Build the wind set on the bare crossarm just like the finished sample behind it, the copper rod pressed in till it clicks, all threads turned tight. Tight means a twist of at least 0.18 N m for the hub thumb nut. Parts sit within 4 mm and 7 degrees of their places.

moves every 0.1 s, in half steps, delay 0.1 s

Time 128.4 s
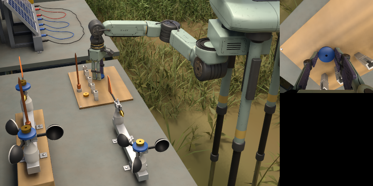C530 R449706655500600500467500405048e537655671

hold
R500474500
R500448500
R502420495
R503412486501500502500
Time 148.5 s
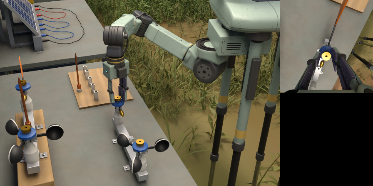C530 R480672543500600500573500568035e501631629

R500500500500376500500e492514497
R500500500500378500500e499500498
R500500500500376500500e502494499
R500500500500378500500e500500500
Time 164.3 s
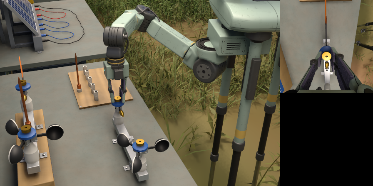C530 R480673543500600500598500520026e504624630

hold
hold
hold
hold
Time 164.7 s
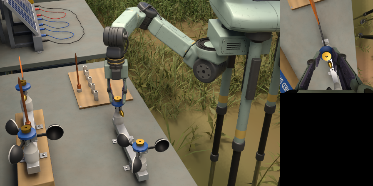C530 R480673543500600500600500507034e505622630

R500500500500450500500
R500500500500402500500e474548499
R500502500499378498500
R500502500500378500500
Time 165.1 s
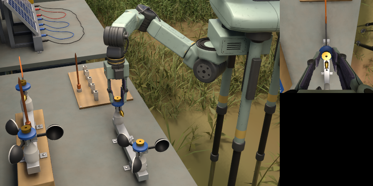C530 R480673543500600500592500540034e503626630

R502500499500376500500
R502500499500380500500e489518494
R499500498500376500500e492514497
R500500500501378502500e499500498
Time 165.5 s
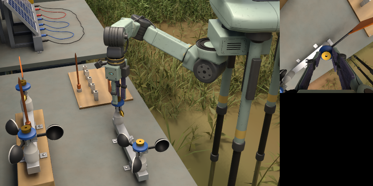C530 R480673543500600500526500596034e499635629

R500500500500378500500e502496499
R500500500500380500500e500498500
R500500500500376500500e503494501
R502500499500380500500e500500500
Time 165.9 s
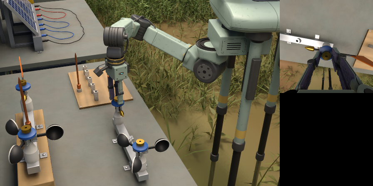C530 R480673543500600500442500581034e498635629

R503500501500378500500e500500500
R500500500500378500500e497506499
R498500501500376500500e503496501
R500500500500378500500e500500500
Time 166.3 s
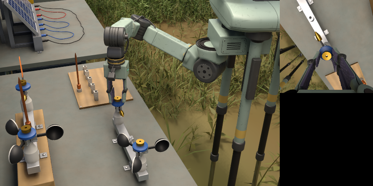C530 R480673543500600500400500507034e498635629

R501500502500378500500e501498502
R500500500500378500500e497506499
R498500501500376500500e500502500
R500500500500378500500e502496499
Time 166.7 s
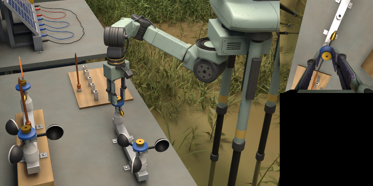C530 R480673543500600500432500427034e498635629

R500500500500378500500e500500500
R500500500500380500500e503496501
R500500500500378500500e500500500
R500500500500378500500e502494499
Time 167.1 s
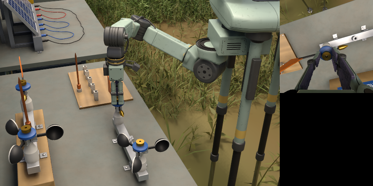C530 R480673543500600500514500401034e499635629

R500500500500380500500
R498500501500386500481
R499502498500426500500
hold
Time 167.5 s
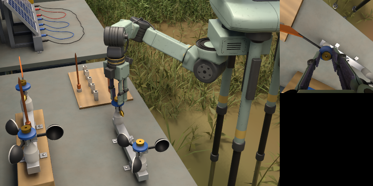C530 R480673544500600500585500447033e497638628

hold
hold
hold
R501500502500508500500
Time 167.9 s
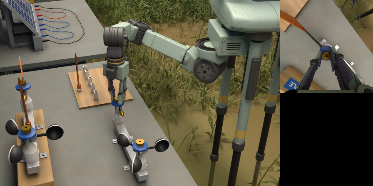C530 R480673543500600500590500457024e496640628

R503500501500550500500e511476506
R503500501500596500500
R503500501500620500500
R503500501500624500500e526448505
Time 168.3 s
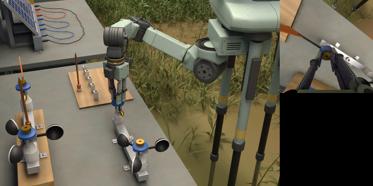C530 R480673543500600500571500429024e498635629

R502500499500624500500
R502500499500624500500e513474501
R502500499500624500500e502494499
R502500499500624500500e502496499
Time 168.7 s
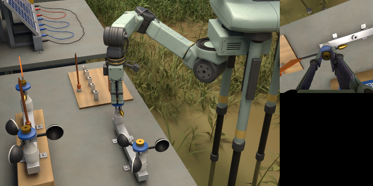C530 R480673543500600500490500401024e503627630

R502500499500624500500e500500500
R500500500500624500500e500502500
R500500500500624500500e500500500
R500500500500626500500e500500500
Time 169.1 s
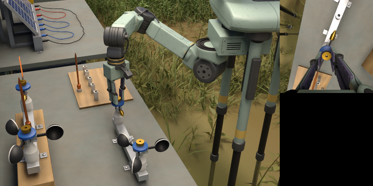C530 R480673543500600500416500446024e503627630

R500500500500622500500e500500500
R500502500500624500500e498504501
R500502500500624500500e498502501
R500502500500624500500e503496501
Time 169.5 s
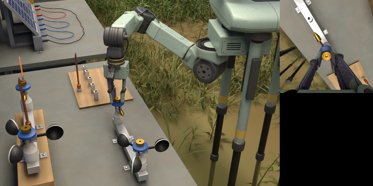C530 R480673543500600500405500533024e503627629

R500502500500624500500e500500500
R500502500500622500500e498504501
R500502500500624500500e498504501
R500502500500616500500e503498501
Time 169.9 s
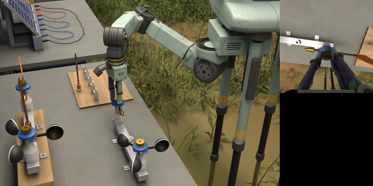C530 R480673543500600500466500594024e502627629

R501502502500574500500e501500502
R501502502500532500500
hold
hold
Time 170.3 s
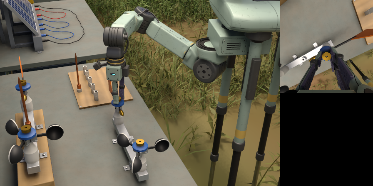C530 R480673543499600500521500598024e503627630

R503502501499530498500
R503502501499558498500e498504501
R504502499500572500500e497504499
R502502499500568500500e497504499
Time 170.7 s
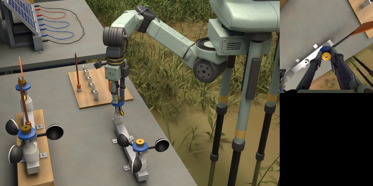C530 R480673543500600500540500592024e503626630

R502502499500544500500
hold
R502502499499506498500
hold
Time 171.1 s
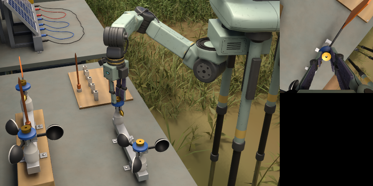C530 R480673544499600501566500575024e503626630

R501502497499504498512
hold
hold
R502502499500500500500
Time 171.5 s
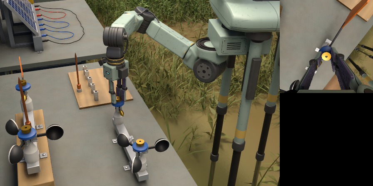C530 R480673543500600500567500574029e503626630

R500498500
R500476500
R501452502
R498434511498496507500
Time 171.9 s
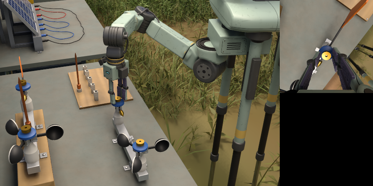C530 R480671543500600500567500574036e503625629

R492426524498494516500e527476520
R486440542497490525500e533488541
R481460557495488532500e543500561
R477478569496486536500e548514576
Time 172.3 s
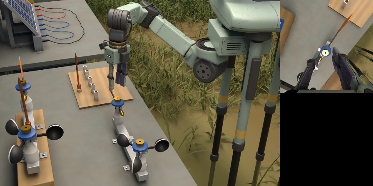C530 R479658548490599498564508577036e508621633

R472490579499484537496e551530583
R468502589502482533500e553542583
R463514600507482529500e558552585
R462524602512482521500e553554572
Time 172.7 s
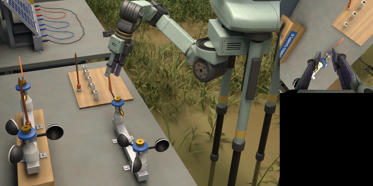C530 R473655564465594494550524583032e519627650

R461530600516482513500e548552559
R460536597520484507500e538546543
R457542600521484505500e541542540
R456546592522484507500e538536533
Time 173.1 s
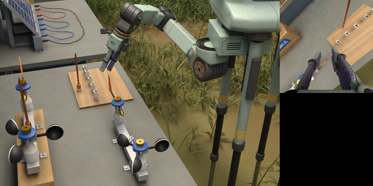C530 R465661586455589498536520591032e529638663

R451550591521486511500e541542534
R449552584521486520500
R447552574519486527500
R449552562518486531500
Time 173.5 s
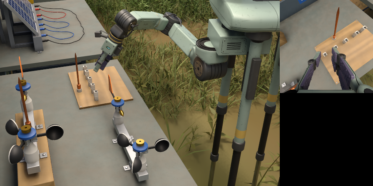C530 R455671605447585506524508597032e538647671

R451546546514488531500
R456540532511490530500
R458538525508492527500
R463532516506494517500
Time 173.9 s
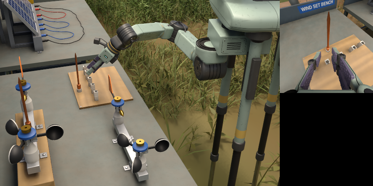C530 R445681616430571509514502599032e547659675

R469528508503498507500
R480516503501500504500
hold
hold
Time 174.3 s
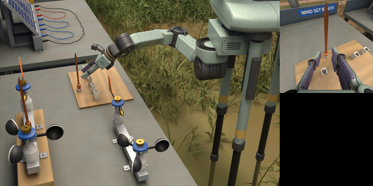C530 R438686619424564509512500599032e547665676

hold
R485514499
R470526501
R463532504
